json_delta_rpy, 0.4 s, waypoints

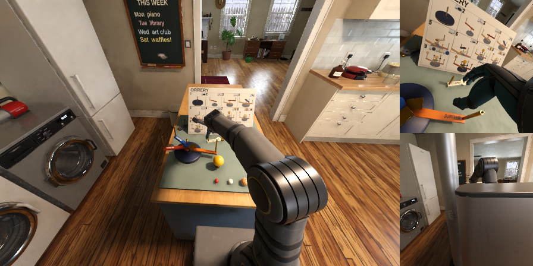R 544 136 1010, 13 26 -96, 87 -49 -2, 44, tips 12 11 104, 20 67 105, 5 68 105. Base. Head 3 41. Camera 23 163 1475, 75 4 -66, 5 -100 0

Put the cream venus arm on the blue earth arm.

{"arm": {"position": {"x": 89.6, "y": -77.1, "z": -94.4}, "rotation": {"roll": 0.8, "pitch": -1.6, "yaw": 24.7}, "thumb": {"thumb_x": 0.0, "thumb_y": -0.2, "thumb_z": 0.0}, "index": {"index_x": 0.5, "index_y": 0.7, "index_z": 0.0}, "middle": {"middle_x": 0.0, "middle_y": 0.6, "middle_z": 0.0}}, "base": {"forward": 0.1, "left": 0.1, "turn_left": 0.0}, "head": {"pan": -0.1, "tilt": 0.0}}
